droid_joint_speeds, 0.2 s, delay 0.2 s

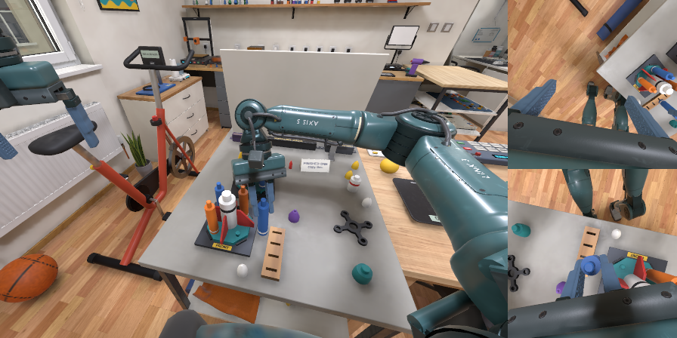R joints 88 35 -87 97 -68 104 -111, 385 -135 148, -43 1 -90, 7 100 -2, 25. L joints 120 39 -97 83 -68 104 -135, 487 218 324, 0 0 -100, 0 -100 0, 110. Torso joints 333. Base. Camera 112 -26 494, 75 -24 -62, -30 -95 0

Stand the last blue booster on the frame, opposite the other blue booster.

[-0.01, -0.28, -0.08, -0.34, -0.04, -0.04, -0.14, 1.00, 0.00, 0.00, 0.00, -0.01, 0.00, 0.01, 0.00, 0.00, -0.003, 0.000, 0.000, 0.00]
